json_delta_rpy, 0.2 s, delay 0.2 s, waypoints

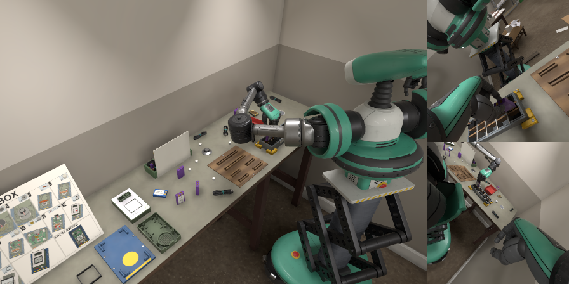R 211 -330 322, 1 0 -100, 71 71 0, 3, tips 15 34 124, 16 60 125, 6 43 74, -10 40 66, -22 39 60. L 402 227 102, -3 -6 -100, 86 51 -6, 0, tips 16 -36 124, 17 -58 126, 7 -45 63, -10 -42 56, -22 -42 51. Base. Camera -658 815 964, 76 -21 -62, -27 -96 0

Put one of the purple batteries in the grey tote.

{"right": {"position": {"x": 0.0, "y": 0.5, "z": 0.5}, "rotation": {"roll": 0.2, "pitch": -0.1, "yaw": 0.2}, "thumb": {"thumb_x": -0.2, "thumb_y": 0.6, "thumb_z": 0.1}, "index": {"index_x": -0.1, "index_y": 0.0, "index_z": 0.0}, "middle": {"middle_x": -0.4, "middle_y": 0.6, "middle_z": 0.1}, "ring": {"ring_x": -0.1, "ring_y": -0.1, "ring_z": 0.2}, "little": {"little_x": 0.2, "little_y": 0.0, "little_z": 0.1}}, "left": {"position": {"x": 0.3, "y": -0.4, "z": -8.9}, "rotation": {"roll": -0.1, "pitch": 0.0, "yaw": -0.1}, "thumb": {"thumb_x": 2.3, "thumb_y": -14.0, "thumb_z": -5.0}, "index": {"index_x": 1.5, "index_y": 14.3, "index_z": -5.2}, "middle": {"middle_x": 0.0, "middle_y": 1.0, "middle_z": 1.2}, "ring": {"ring_x": 0.7, "ring_y": 0.4, "ring_z": 0.4}, "little": {"little_x": 0.4, "little_y": 0.0, "little_z": 0.0}}, "base": {"forward": 0.0, "left": -0.1, "turn_left": 0.0}}
